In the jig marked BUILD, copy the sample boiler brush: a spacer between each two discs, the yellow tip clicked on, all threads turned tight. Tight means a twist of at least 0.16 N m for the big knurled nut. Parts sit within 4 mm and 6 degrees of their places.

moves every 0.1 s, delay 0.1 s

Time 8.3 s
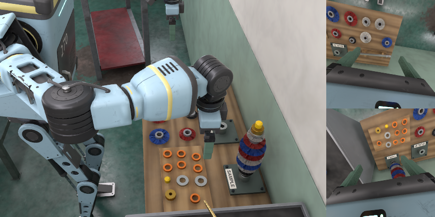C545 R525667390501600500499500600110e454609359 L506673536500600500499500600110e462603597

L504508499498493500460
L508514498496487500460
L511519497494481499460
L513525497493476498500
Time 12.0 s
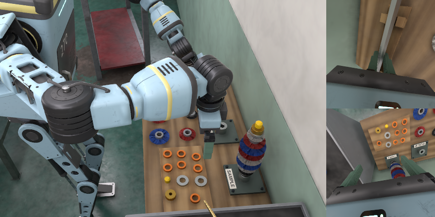C545 R525667389501600500499500600110e455609359 L544736535550587506414550489016e472646576

R496508502500506503460 L500487499500501500500
R492515504500512505462 L502479497498502500500
R489523505501517506500 L501477493496503501500
R487529507502522508500 L500480488493506501500
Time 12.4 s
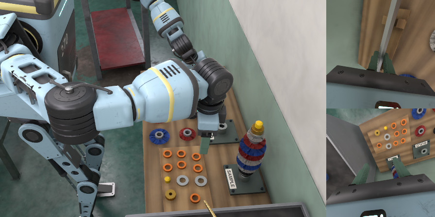C545 R523672391495600500512500599053e456612359 L544731534549587504414549490016e472642579

R486531508503526510500 L501485482490509502500
R486530509504528510500 L502487480487511503500
R487528508504527509500 L501487478486512503500
R488526508506527509500 L500486478486512503500
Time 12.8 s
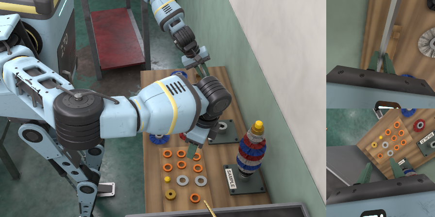C545 R517685394483598509549500587051e457618360 L544725526545588483411544495016e471639582

R489524508507528508500e496511496 L500485477486511503500
R491521507507528507500 L500485477485511504500
R492519508508527507500 L500485477485511504500
R493518508509527505500 L500486478486511504500
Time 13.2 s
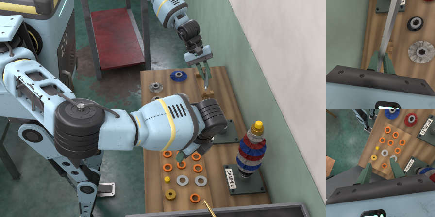C545 R513695398479594527580500560051e454623357 L544719516534584457408539501016e470642583

R494517507510527504500 L499486477485511505500
R496515506510527503500 L498485477485511505500
R497513506510527503500 L499485478485510505500
R498511506511527502500 L500485477485508506500
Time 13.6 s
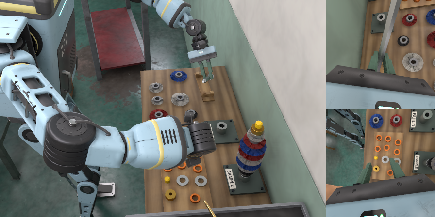C545 R511702401489587548597500524051e447628352 L544713507520574435406533509016e470649578

R498512505511528500500e478505486 L500485476485506507500
R499511504511527499500 L500485475485502506500
R499511504511527498500 L501487475486498505500
R499511504510527497500 L503490477487493505500
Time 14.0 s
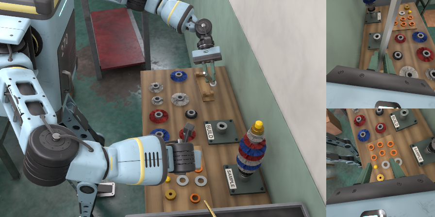C545 R510707403511578562598500483051e437631346 L544707496509559420404526508016e471654569

R500510503510527496500 L504491478488488504500
R501510502509527495500 L504492479489485503500
R501511502509528494500 L505494481491484503500
R501511501509528493500 L505494482491484502500
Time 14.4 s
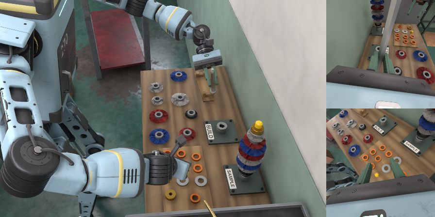C545 R510711404541567562583500445051e428633343 L546703486521545413403520486016e469659569

R500511500508527492500 L505495483491484501500
R500509499506525492500 L505495483491484501500
R500508499505523492500 L505494483491484500500
R500505499503517494500 L505494483490484499500
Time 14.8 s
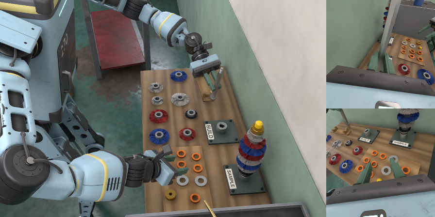C545 R510716404569555547556500417051e423639342 L549701479541534416409514461016e466663569

R500504500502511496500 L505495484491484498500
L505494483491483498500
L505494483491483498500
L504495485491484497500e494515481
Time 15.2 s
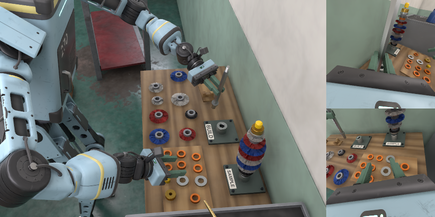C545 R510717404578550538544500410051e423641343 L551699471562522425422509438016e465667565

L504494485492484496500e490521477
L504495486493483496500e488522472
L504495486493483496500e488521468
L504494486493485495500e487518466
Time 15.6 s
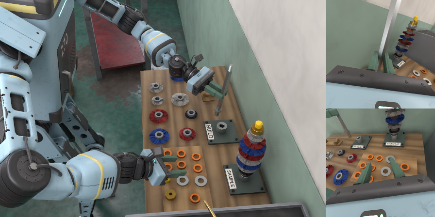C545 R510717404578550538544500410051e423641343 L553697465580510440440504420016e460676553

L503496488494487495500e489513468
L502496492496490496500
L501497495497493498500
hold
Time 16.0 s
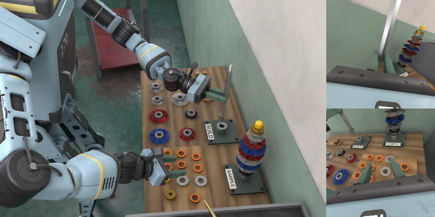C545 R511717404578550538544500410051e423641343 L555696461589501455455501411016e457680542

hold
hold
R499502500499502500500 L500503499500501499500
R499506500499504502500 L501507498
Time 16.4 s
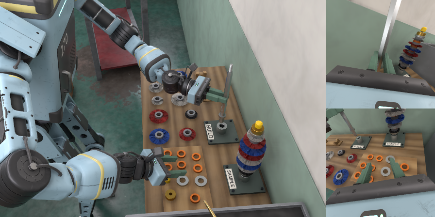C545 R511717404578550538544500410051e424641343 L555696460590500456456500410016e457680542

R500511501498506504500 L501511498500500499500
R500516501498509505500 L502511500499500499500
R498519500498510506500 L501510500
R498518500498510506500 L500507500
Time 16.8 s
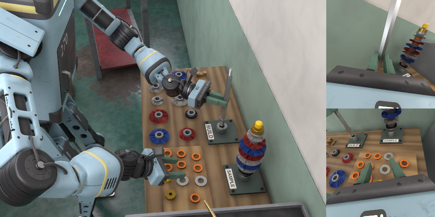C545 R510723404578556528534500406051e428643345 L555701460590499456456500410016e456680539

R499513500498508505500
R499509500499505503500 L499501500500500500500
R499504500499502502500
R499501500
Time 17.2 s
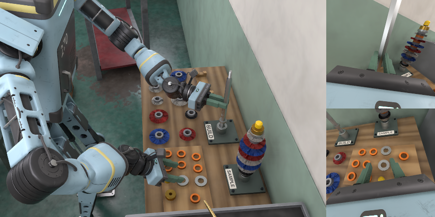C545 R510728404577561519524500403051e431645347 L555702460590499456456500410016e456680538

R500499500500500500500
hold
hold
R503504500 L500502500
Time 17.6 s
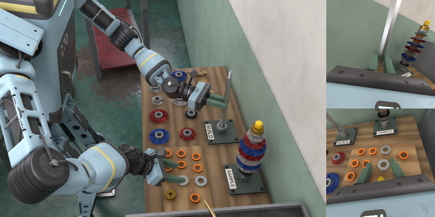C545 R510728404576562519524500403051e431645347 L555702460590499456456500410016e456680538

R506509500 L500506500
R509515500 L500510500
R510518500 L499511499
R507516500 L499510499
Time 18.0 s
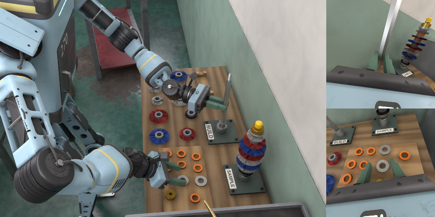C545 R513734404576562519524500403051e434649350 L555706460590499456456500410016e456679536

R502512500 L499507500
R500506499
R499502500
hold
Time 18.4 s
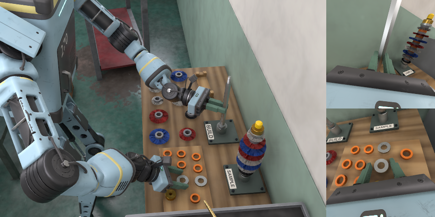C545 R514737404576562519524500403051e435651351 L555708460590499456456500410016e456679535

R500500500500500500460 L500501500500500500520
R500500500500500500460
R500500500500500500460
R500500500500500500490 L500500500
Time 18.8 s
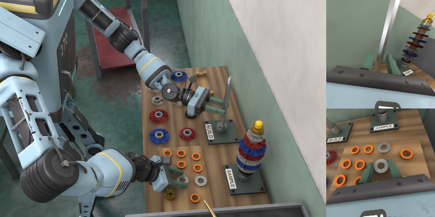C545 R514737404577562519524500403041e435651351 L555708460590499456456500410036e456679535

R500499500500500500490 L499500501
R500493500500500500490 L494500504
R501484501 L487500507
R504470506500499500500 L476501513500500501500
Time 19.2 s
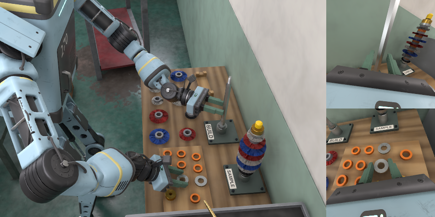C545 R514734404576562519524500403041e434649350 L553708461590499456456500410036e454681538

R508460511500497500500 L468502518501500502500
R513454519500495500500 L468506519502499505500
R515454525500493500500 L474509518504498508507
R518453527500492499500 L480514518506498512500
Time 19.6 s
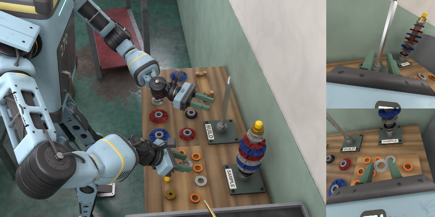C545 R519716411575562524531500405041e437640348 L540711469590507457457500410037e445689552

R518453528500492499500 L483518519507498515500
R518453528500492500500 L483520519508498517500
R518453528501492500500 L482521519508497518500
R518453528501492500500 L482521519508497518500
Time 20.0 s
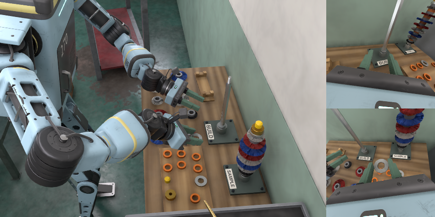C545 R526696423572561533542500409041e444629350 L532719477587533463461500408043e446687562

R517454528500492500500e521465512 L481521519507497518500
R517453528500492500500e521462515 L482518518506498517500e508489515
R517454528500493500500e519463517 L484516516506498515500e507490512
R519456530500493500500e519464521 L490510512504498510500e505493507
